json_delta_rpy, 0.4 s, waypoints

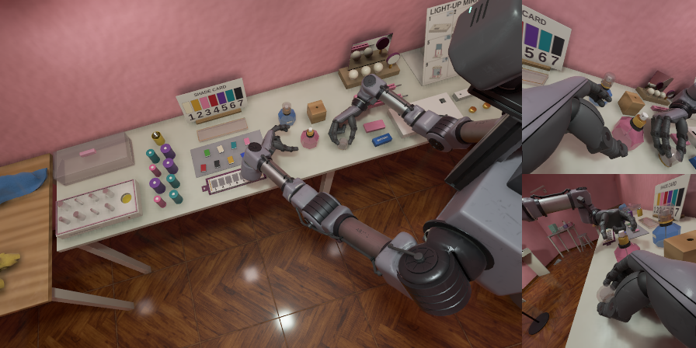R 462 -171 33, -54 61 -58, 75 66 0, 31, tips 15 23 124, 22 68 125, 5 69 125, -11 40 65, -27 37 59. L 607 -28 80, -41 -79 -47, -89 46 0, 81, tips 15 1 124, 25 -95 126, 5 -94 125, -11 -40 66, -27 -38 59. Base. Camera 164 462 1148, 36 -26 -90, -72 -69 -9

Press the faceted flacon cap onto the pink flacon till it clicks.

{"right": {"position": {"x": 0.8, "y": 0.8, "z": 10.1}, "grip": 0.15, "thumb": {"thumb_x": 2.0, "thumb_y": 21.1, "thumb_z": -5.2}, "index": {"index_x": -1.0, "index_y": -11.1, "index_z": -2.9}, "middle": {"middle_x": 0.0, "middle_y": -8.9, "middle_z": -2.9}, "ring": {"ring_x": 0.0, "ring_y": 0.0, "ring_z": -4.3}, "little": {"little_x": 0.0, "little_y": 0.0, "little_z": -3.0}}, "left": {"position": {"x": 0.0, "y": 0.0, "z": 0.1}, "thumb": {"thumb_x": 0.2, "thumb_y": -0.2, "thumb_z": 0.0}, "index": {"index_x": -0.1, "index_y": 0.0, "index_z": 0.0}, "middle": {"middle_x": 0.0, "middle_y": -0.4, "middle_z": 0.0}, "ring": {"ring_x": -0.1, "ring_y": 0.0, "ring_z": 0.1}, "little": {"little_x": -0.3, "little_y": 0.1, "little_z": -0.5}}, "base": {"forward": 0.1, "left": 0.1, "turn_left": 0.0}}
